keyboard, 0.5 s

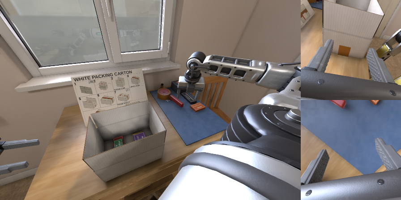R 204 329 449, 11 97 20, 97 -6 -25, 83. L -371 314 140, 90 26 35, 36 0 -93, 60. Base. Head -42 38. Camera 514, 0 62 79, 100 0 0

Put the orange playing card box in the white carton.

R> d86 f39 w61 i4 e35
